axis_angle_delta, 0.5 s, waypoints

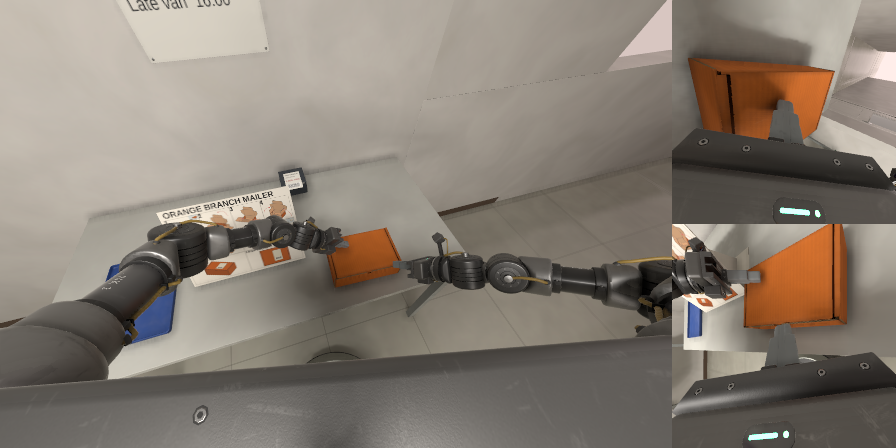R 427 -224 959, 46 58 -67, 34 -81 -47, 0. L 549 -68 897, 21 -70 -68, 2 -69 72, 0. Base. Head -4 54. Camera 122 -5 1616, 59 -4 -81, -7 -100 0

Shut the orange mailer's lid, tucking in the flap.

right position: 4.8 -8.7 2.0; rotation: -0.04 0.76 -0.65 11.1; gripper: 0.0
left position: 0.0 0.1 -0.9; rotation: 0.94 0.15 0.30 0.4
base: 0.0 0.0 0.0
